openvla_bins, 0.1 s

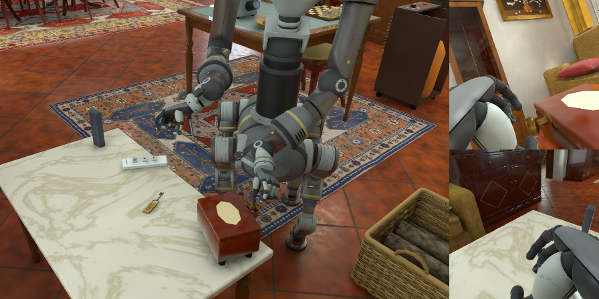R -182 -49 1200, -30 94 -17, -92 -24 30, 24, tips 13 14 90, 13 64 91, 6 37 62, -8 34 56, -18 33 50. L 90 153 1100, -29 93 -22, -34 12 93, 23, tips 13 -15 90, 13 -64 91, 5 -37 62, -8 -34 56, -18 -33 50. Camera 819, 5 -85 -53

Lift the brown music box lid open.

128 128 128 128 128 128 74 128 128 128 128 128 128 128 128 128 128 128 128 128 128 128 126 132 127 128 128 128 70 128 128 128 128 127 128 128 128 128 128 128 128 128 128 128
